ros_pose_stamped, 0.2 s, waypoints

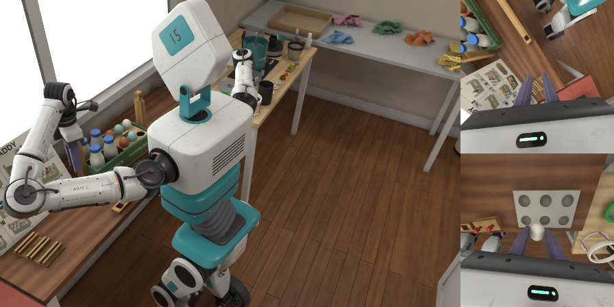R 467 -486 113, -21 0 -98, -1 -100 0, 42. L 310 290 323, 0 0 -100, -96 28 0, 26. Base. Camera -592 800 1184, 42 -64 -64, -81 -59 6
right_pose: {position: {x: 0.4668, y: -0.4859, z: 0.1130}, orientation: {x: -0.994, y: 0.005, z: 0.107, w: 0.000}}
right_gripper: {position: 0.0420}
left_pose: {position: {x: 0.3099, y: 0.2900, z: 0.3228}, orientation: {x: -0.602, y: 0.799, z: 0.000, w: 0.002}}
left_gripper: {position: 0.0258}
base: {forward: 0.0000, left: 0.0000, turn_left: 0.000}

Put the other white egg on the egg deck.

right_pose: {position: {x: 0.4745, y: -0.4402, z: 0.1479}, orientation: {x: -0.989, y: -0.090, z: 0.112, w: -0.010}}
right_gripper: {position: 0.0400}
left_pose: {position: {x: 0.3103, y: 0.2900, z: 0.3226}, orientation: {x: -0.602, y: 0.799, z: 0.000, w: 0.001}}
